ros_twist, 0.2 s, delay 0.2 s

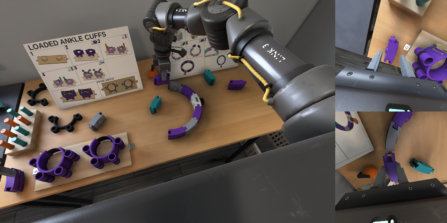R 655 -149 104, 0 0 -100, -100 9 0, 27. L 364 501 79, 0 0 -100, 16 -99 0, 47. Head -16 58. Camera 117 -18 664, 51 -14 -85, -27 -96 0

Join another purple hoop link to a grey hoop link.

right_twist: {linear: {x: -0.001, y: -0.004, z: -0.056}, angular: {x: 0.00, y: 0.00, z: 0.02}}
right_gripper: {position: 0.001}
left_twist: {linear: {x: 0.000, y: 0.000, z: 0.000}, angular: {x: 0.00, y: 0.00, z: 0.00}}
left_gripper: {position: 0.047}
head: {pan: 0.00, tilt: 0.00}
